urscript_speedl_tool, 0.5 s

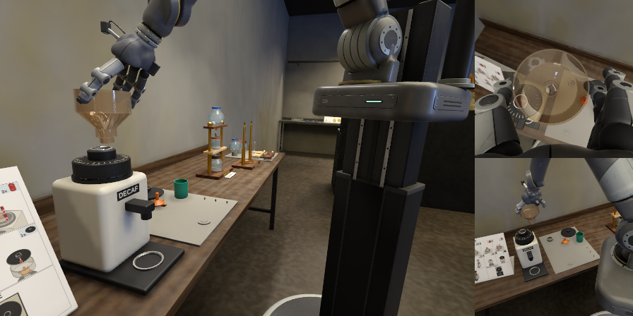R -344 -14 652, -63 78 5, 5 -2 100, 126, tips 0 -80 176, 30 98 175, 0 70 179, -30 95 176. Base. Camera 388, 1 21 98, 100 -3 0

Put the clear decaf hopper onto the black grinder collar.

speedl(in_tool([-0.028, -0.164, -0.086, 0.10, 0.00, -0.12]), a=5)
rq_move(68)
set_thumb([0.000, 0.000, 0.000])
set_index([0.000, 0.000, 0.000])
set_middle([0.000, 0.000, 0.000])
set_ring([0.000, 0.000, 0.000])
set_base([0.000, 0.000, 0.000])
